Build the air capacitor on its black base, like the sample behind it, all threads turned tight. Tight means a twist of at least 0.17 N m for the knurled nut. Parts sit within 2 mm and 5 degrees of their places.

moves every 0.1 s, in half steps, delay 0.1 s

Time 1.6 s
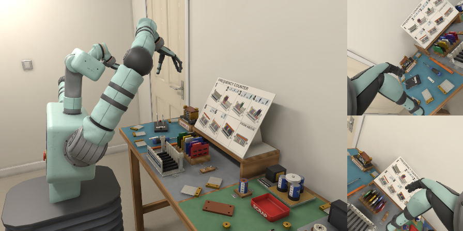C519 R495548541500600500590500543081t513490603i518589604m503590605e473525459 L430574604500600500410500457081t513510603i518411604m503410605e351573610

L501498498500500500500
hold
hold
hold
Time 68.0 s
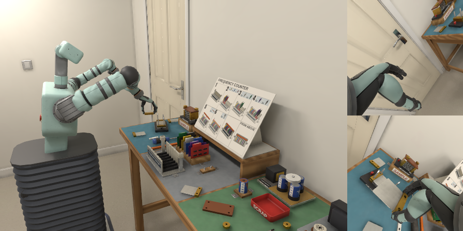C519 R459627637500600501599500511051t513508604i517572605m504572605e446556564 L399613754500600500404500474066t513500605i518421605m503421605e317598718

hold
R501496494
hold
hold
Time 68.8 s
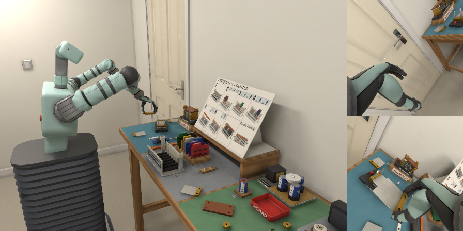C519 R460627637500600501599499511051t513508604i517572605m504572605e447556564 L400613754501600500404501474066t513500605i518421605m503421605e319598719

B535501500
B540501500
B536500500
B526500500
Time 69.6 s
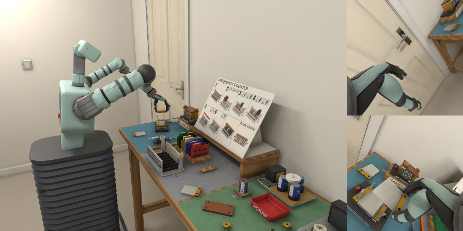C519 R475626644501600501599499512051t513508604i517572605m504572605e464556572 L416612762501600500404501474066t513500605i518421605m503421605e334598726

hold
hold
hold
hold
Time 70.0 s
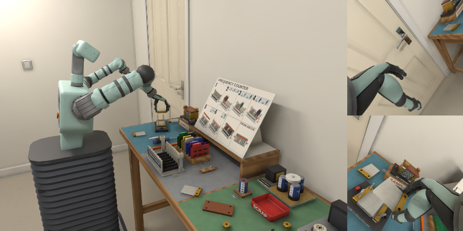C519 R478628646500600501599500511051t513508604i517572605m504572605e464556572 L418614763500600500404500474066t513500605i518421605m503421605e335598726

hold
hold
R498512499
R497526501500498500500
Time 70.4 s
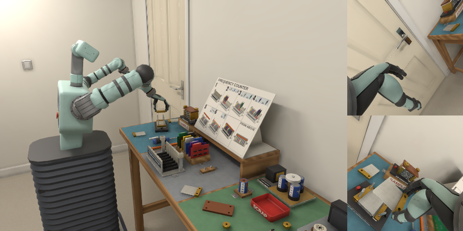C519 R477628645500600501599500511051t513508604i517572605m504572605e464557572 L417613762500600500404500474066t513500605i518421605m503421605e335598726

R497526501
R494520499500498500500
R495510497
hold
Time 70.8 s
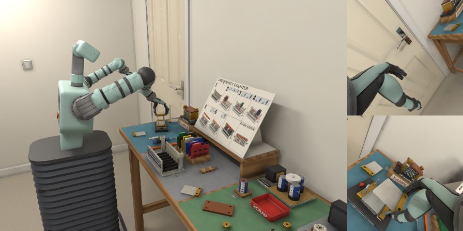C519 R476633646500600501599500513051t513508604i517572605m504572605e464560574 L417613763500600500404500474066t513500605i518421605m503421605e335598726

hold
hold
R501498498503500499500
R503498499504502500500
R501500498
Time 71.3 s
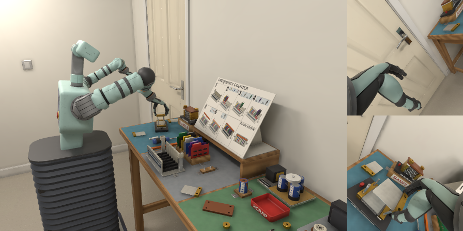C519 R476634646500600502599499513051t513508604i517572605m504572605e465560574 L417613763500600500404500474066t513500605i518421605m503421605e335598726

R499504497
R499506497
R499506497
hold
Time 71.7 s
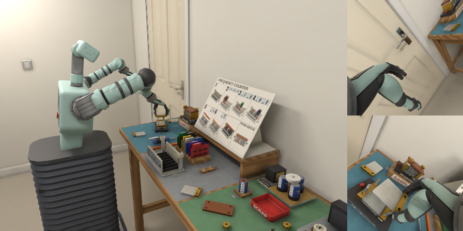C519 R477635646500600503599500512051t513508604i517571605m504572605e465561574 L417613763500600500404500474066t513500605i518421605m503421605e335598726

hold
hold
R499504497
R499512497
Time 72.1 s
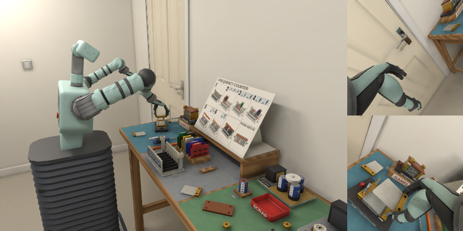C519 R477636646500600503599500512051t513508604i517571605m504572605e465562574 L417613763500600500404500474066t513500605i518421605m503421605e335598726

R499516497
R499520497
R499536497
R499550497
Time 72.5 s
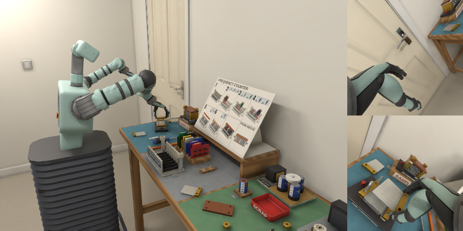C519 R476641646500600503599499512051t513508604i517571605m504572605e466565576 L417613763500600500404500474066t513500605i518421605m503421605e335598726

R499538497t502520497i501489499m499492499
R499522497
R499508497
hold
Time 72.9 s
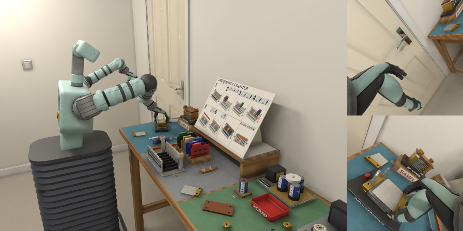C519 R477649646500600502599500512051t513508604i518571605m503571605e466569577 L417613763500600500404500474066t513500605i518421605m503421605e335598726

hold
R499496497
Rt501515499i500491500m500495500
Rt500505500i500497500m500498500
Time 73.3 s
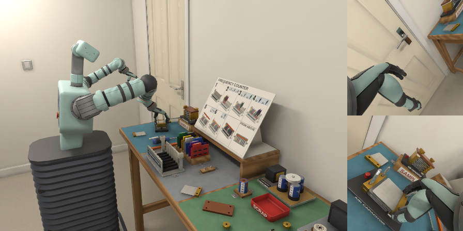C519 R477649646500600503599500512051t513508604i518571605m503572605e466569577 L417613763500600500404500474066t513500605i518421605m503421605e335598726

Rt500499500i500501500m500501500
Rt500499500i500501500m500501500
Rt500499500i500502500m500502500
Rt500498500i500502500m500502500
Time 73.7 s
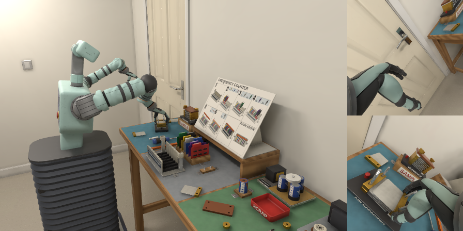C519 R477649646500600503599500512055t513506604i518573605m503573605e466569577 L417613763500600500404500474066t513500605i518421605m503421605e335598726

Rt500494500i500505500m500505500
Rt500493500i500505500m500505500
Rt500495500
Rt500498500
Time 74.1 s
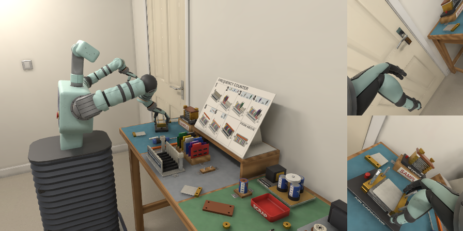C519 R477649646500600503599500512065t513500604i518578605m503578606e466569577 L417613763500600500404500474066t513500605i518421605m503421605e335598726

hold
Rt500501500
R499492497
R499472497
R499444497
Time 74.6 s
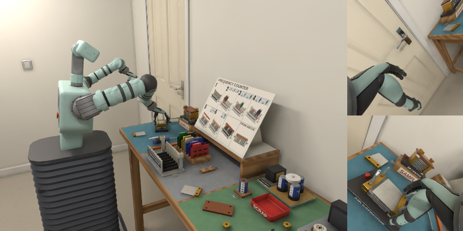C519 R477646646500600503599500512066t513500604i518579605m503579605e466568577 L417613763500600500404500474066t513500605i518421605m503421605e335598726

R502410492500502500500
R508394479500506500500
R528418445500520500500
R550458409500534500500e511476434
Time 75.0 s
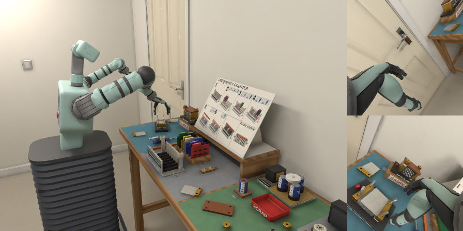C519 R480628641501600503600499505066t513500604i518579605m503579605e465556569 L417613763500600500404500474066t513500605i518421605m503421605e335598726

R562484390500540500500e515492429
R566494385497544501500e512496430
R564498385497544501500
R562498385498544499500
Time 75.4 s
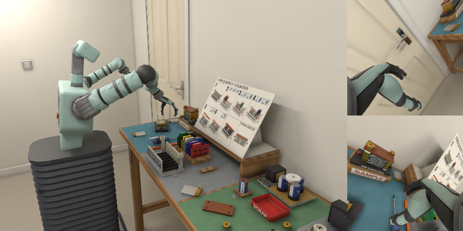C519 R494626617501600503597500474066t513500604i518579605m503579605e467554552 L417613763500600500404500474066t513500605i518421605m503421605e335598726

R561498383498544499500
R560498380497544501500
R556498378497544501500
R552498378498544499500
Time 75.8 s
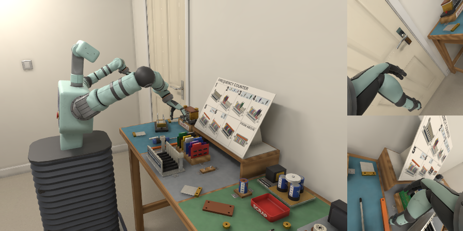C519 R506625592501600502583500444066t513500604i518579605m503579605e467554537 L417613763500600500404500474066t513500605i518421605m503421605e335598726

R546498376498544499500
R542498376498544499500
R538498374498546499500
R535498372497546501500
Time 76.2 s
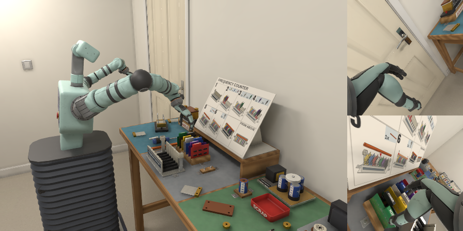C519 R516625565501600502560500420066t513500604i518579605m503579605e464555523 L417613763500600500404500474066t513500605i518421605m503421605e335598726

R529498369497544501500
R525498369498544499500
R521498368498544499500
R517498368497544501500
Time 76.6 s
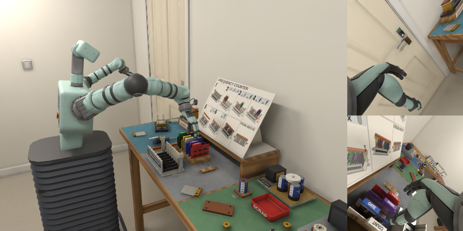C519 R522625537501600501530501405066t513500604i518579605m503579605e460557512 L417613763500600500404500474066t513500605i518421605m503421605e335598726

R514498369497544501500
R513498370498542499500
R513498370498542499500
R511500369498542499500e506528487
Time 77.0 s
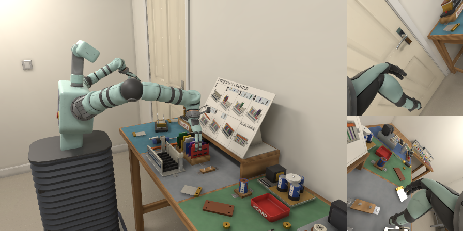C519 R525625509500600501498501400066t513500604i518579605m503579605e458561506 L417613762500600500404500474066t513500605i518421605m503421605e335598726

R511514371498542499500e514540494
R511534380498540499500
R509564406498530499500
R505588436498520499500
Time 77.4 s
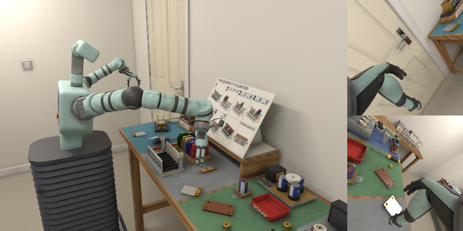C519 R528633484500600501470501405066t513500604i518579605m503579605e462571506 L417613762500600500404500474066t513500605i518421605m503421605e335598726

R503580468498510499500
R499558488498504499500
R496530498
hold
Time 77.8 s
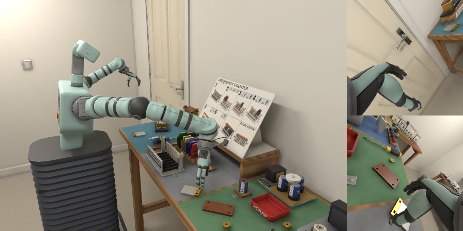C519 R528647480500600500465500406066t513500604i518579605m503579605e465579508 L417613762500600500404500474066t513500605i518421605m503421605e335598726

hold
hold
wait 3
R497498501
hold
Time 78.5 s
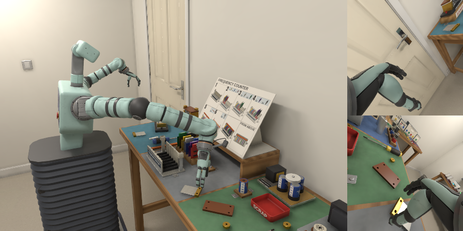C519 R528647480500600500465500406066t513500604i518579605m503579605e465579508 L417613762500600500404500474066t513500605i518421605m503421605e335598726

hold
hold
R487498494
R479500489500502500500
R475500488500504500500
